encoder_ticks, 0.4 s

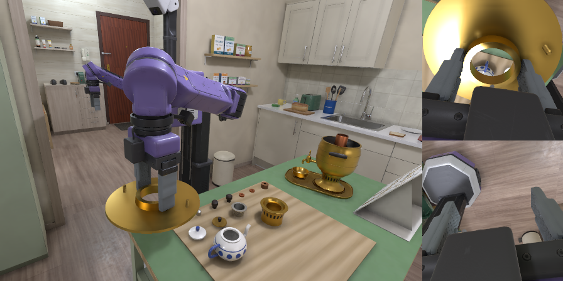R joints 142 115 55 132 -35 -149 83, 319 -431 283, 0 0 -100, 0 -100 0, 94. L joints 102 83 92 64 -48 -131 35, 427 670 338, 0 0 -100, 13 -99 0, 71. Torso joints 839. Base. Camera 571 1013 578, -58 -74 -34, -80 60 6
3661,3362,2673,3549,1646,353,2989,94,3212,2997,3100,2775,1502,562,2445,71,839,0,0,2048

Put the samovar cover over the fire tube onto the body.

3675,3348,2652,3536,1635,366,2982,94,3211,2990,3099,2766,1502,562,2444,50,839,-39,0,2050
